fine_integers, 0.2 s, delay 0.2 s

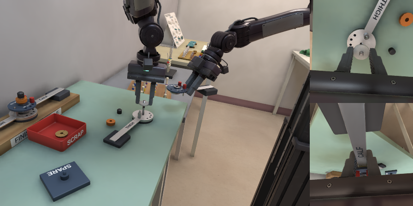R 259 -112 924, 38 43 -82, -75 67 0, 18. L 376 16 909, 0 0 -100, 97 23 0, 31. Base. Camera 173 656 1224, 23 -87 -43, -95 -30 11
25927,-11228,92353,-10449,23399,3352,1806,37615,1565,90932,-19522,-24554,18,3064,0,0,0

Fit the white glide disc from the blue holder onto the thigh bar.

25922,-11224,92383,-10450,23398,3352,0,37645,1562,87743,-19545,-24577,13,0,0,0,-1
